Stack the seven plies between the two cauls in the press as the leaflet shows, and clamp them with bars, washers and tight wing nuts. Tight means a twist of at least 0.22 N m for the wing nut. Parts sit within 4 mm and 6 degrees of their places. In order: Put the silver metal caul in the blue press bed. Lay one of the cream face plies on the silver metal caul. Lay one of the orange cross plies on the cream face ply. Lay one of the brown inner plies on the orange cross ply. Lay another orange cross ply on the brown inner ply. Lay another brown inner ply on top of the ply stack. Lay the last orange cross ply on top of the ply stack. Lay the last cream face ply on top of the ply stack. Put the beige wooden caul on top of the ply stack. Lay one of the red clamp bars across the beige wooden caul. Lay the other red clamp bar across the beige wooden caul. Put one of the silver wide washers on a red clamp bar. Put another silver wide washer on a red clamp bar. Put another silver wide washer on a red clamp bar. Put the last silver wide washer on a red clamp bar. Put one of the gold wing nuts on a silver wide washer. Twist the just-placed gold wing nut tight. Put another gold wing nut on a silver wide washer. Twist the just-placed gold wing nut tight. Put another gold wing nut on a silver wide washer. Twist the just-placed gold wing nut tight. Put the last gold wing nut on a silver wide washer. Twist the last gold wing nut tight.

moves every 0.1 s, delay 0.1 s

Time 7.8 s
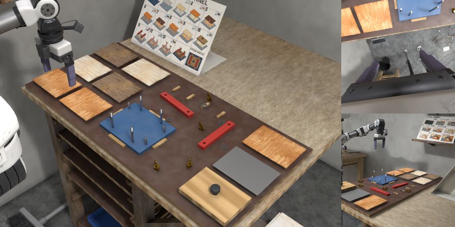C539 R419673507500600501576500435110e343639463

hold
B500501505
B500505518
B499510535
B498515550
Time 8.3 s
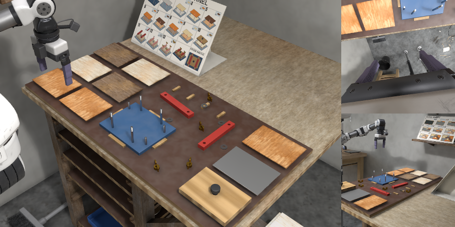C539 R410673510500600501579501439110e337639463

B498518560
B498519565
B498519565
B498517559
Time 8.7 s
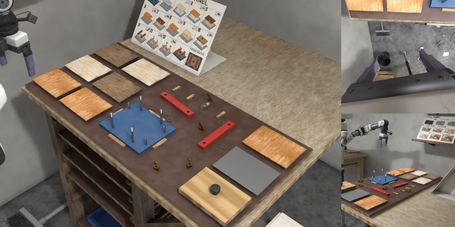C539 R375673520500600501589500454110e311639460

B499514548
B499509532
B500504515
hold
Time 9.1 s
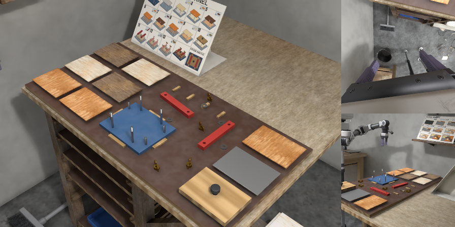C539 R354673522500600501593500464110e297640456

hold
hold
hold
hold
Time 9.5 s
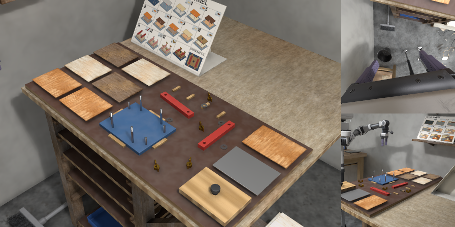C539 R355673522500600501593500464110e298639456

R502500500
R507501501500500498500
R514502503499499495500
R521503504499499493500
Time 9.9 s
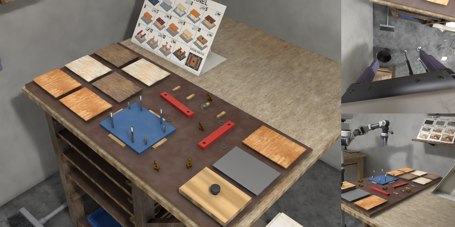C539 R357673523502600501593499464110e298640457

R529504505498498491500e505503512
R537504505497498489500e508502516
R545503505496497486500e509506519
R553502504494496484500e512509524
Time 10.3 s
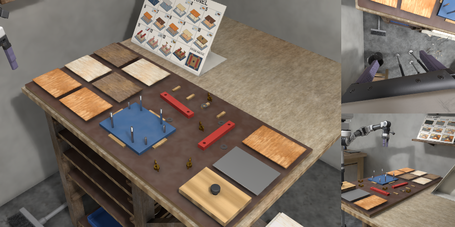C539 R373675525519598497593481467110e301642464

R561500502492495483500e514511527
R567498499490494481500e517512529
R573495496487493480500e520513530
R577491494483492479500e523516532
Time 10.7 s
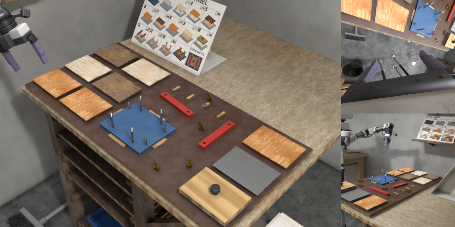C539 R396674525541590488588457478110e306645473

R581487491479492479500e527515533
R584483488475491479500e532515534
R586479485471490481500e536517534
R587476482467490483500e539521533
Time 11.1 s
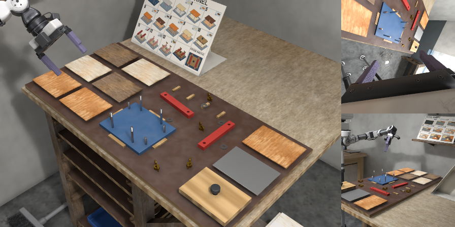C539 R435667520570563466570429511110e322653491

R586474481463490485500e543520531
R585473482459490488500e547521529
R585473482455490491500e551522527
R584476483451491495500e555524524
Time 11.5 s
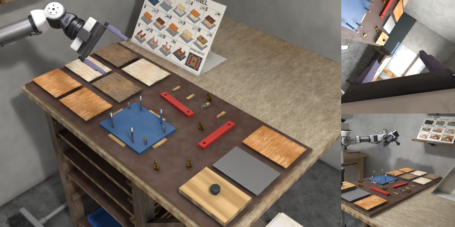C539 R471656513584525451553440560110e342660504

R584482484448492499500e559524519
R584489484446494503500e560524514
R583499483445495508500e562524509
R583510481444495512500e563524504
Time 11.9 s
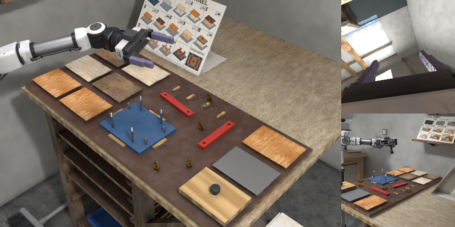C539 R506651506588490454547502588110e368670510

R584519478442495517500e563520499
R583527474441494522500e562512495
R575528472442492526500e556498493
R562527472446490528500
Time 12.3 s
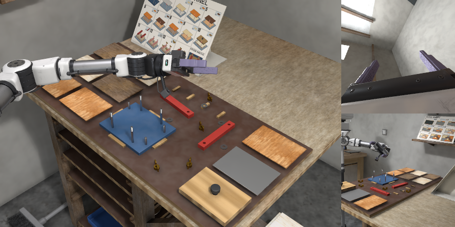C539 R540660496595486473528579555110e394674509

R549527473450488528500
R539529473454485528500e539479489
R530532472459483528500e537477488
R522532474466481526500e535476486
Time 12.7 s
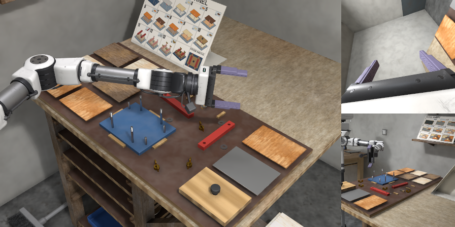C539 R556671486599509491491600499110e407668505

R514532477475481524500e534478484
R508528483484481523500e530476483
R504523488492482521500
R501517491497483520500
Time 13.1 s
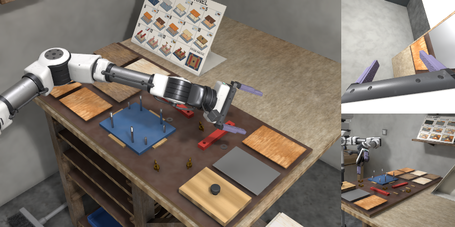C539 R562684477589544511463584459110e424657497

R499514492500484519500e529485478
R498511491501486518500e529490477
R498509489501488517500e528493476
R497507487501490516500e526494476
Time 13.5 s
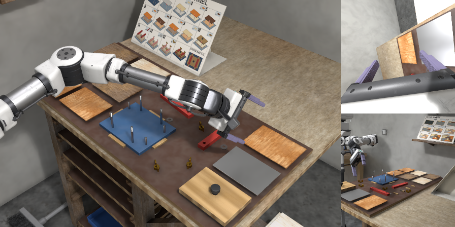C539 R562689473573563526454574451110e433653490

R495506485501491515500e522495477
R493506485501492513500e520498479
R492505485500493512500e518498480
R492504485500494511500e515499482
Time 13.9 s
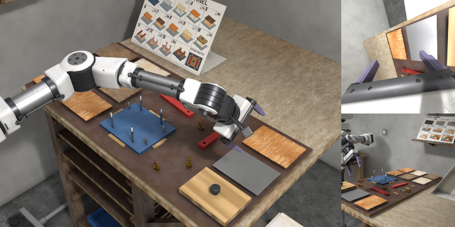C539 R559692466553578535445562444110e444651479

R492502486500496510500
R493501487500497509500
R494501490500497507500
R496501493500498505500
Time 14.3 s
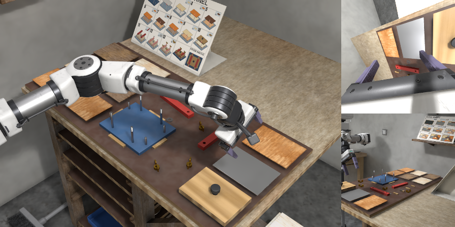C539 R556693461540584537441555441110e449650473

R497501495500499503500
hold
hold
hold
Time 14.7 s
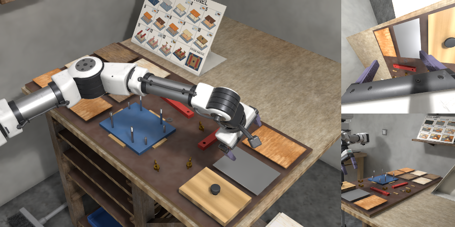C539 R555693459538585538440553440110e450650472

R501506501498500501490
R502515503497500503500
R504526504495500505500
R505533505494500506500
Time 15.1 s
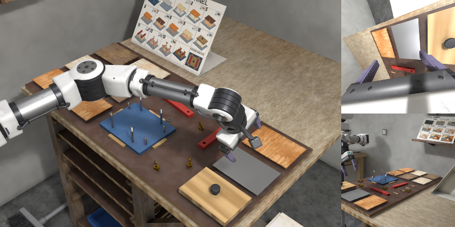C539 R556699461534588534438548438102e451653471

R505535505493499507500
R504534506494499507500
R504528504495500505500
R503520503496500503500
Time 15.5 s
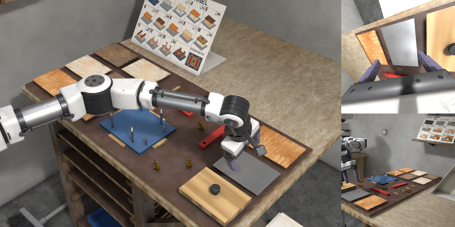C539 R558713463525593526434536434100e455662466

R501509501
R500503501
hold
hold
hold
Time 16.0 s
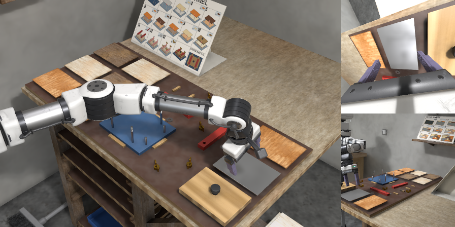C539 R558715463524594524434534433100e455663465

hold
hold
R501499499
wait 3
R500506501498500502500
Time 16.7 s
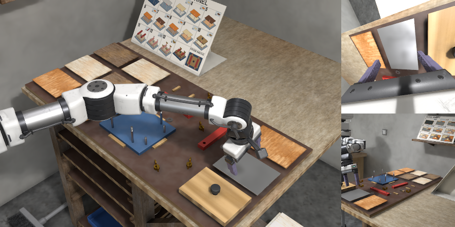C539 R558715463524594524434534433100e455663465

R500513501497500504500
R500519501495500505500
R499521501495500505500
R499520501495500505500
